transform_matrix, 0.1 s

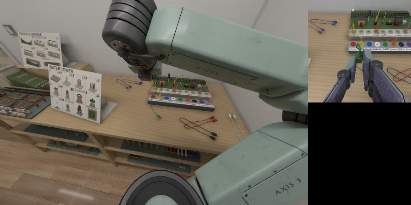R 598 75 338, 71 -1 -70, -1 -100 0, 11. Base. Camera 238 13 532, 72 11 -68, 15 -99 0
matrix: 0.699 -0.012 0.715 0.598 -0.008 -1.000 -0.008 0.075 0.715 0.000 -0.699 0.338; gripper: 0.011
base: 0.000 0.000 0.000

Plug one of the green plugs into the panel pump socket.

matrix: 0.702 -0.011 0.712 0.605 -0.008 -1.000 -0.007 0.069 0.712 -0.001 -0.702 0.292; gripper: 0.000
